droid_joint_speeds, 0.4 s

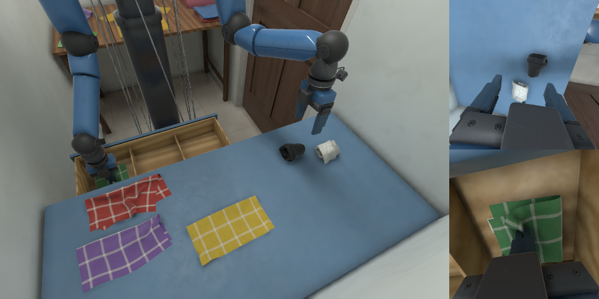R joints 22 -9 64 0 -55 -22, 286 -299 655, 0 0 -100, -1 -100 0, 2. L joints 19 17 91 4 -100 -113, 541 362 957, 14 -2 -99, -99 8 -14, 79. Torso joints 789. Base. Camera 872 -85 1444, -55 27 -79, 41 91 2

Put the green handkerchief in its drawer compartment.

[-0.01, 0.02, -0.05, 0.00, 0.03, 0.01, 1.00, 0.00, 0.00, 0.00, 0.00, 0.00, 0.00, 0.16, 0.000, 0.000, 0.000, 0.000]
